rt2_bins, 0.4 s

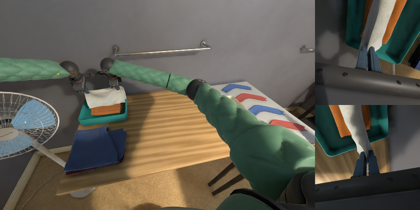R 883 121 1001, 34 0 -94, 94 0 34, 6. L 884 322 1000, 34 0 -94, -94 1 -34, 5. Base. Camera 148 -13 1493, 71 -15 -69, -21 -98 1

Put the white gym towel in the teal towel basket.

0 166 143 116 128 106 128 245 165 142 116 129 104 128 246 128 128 128
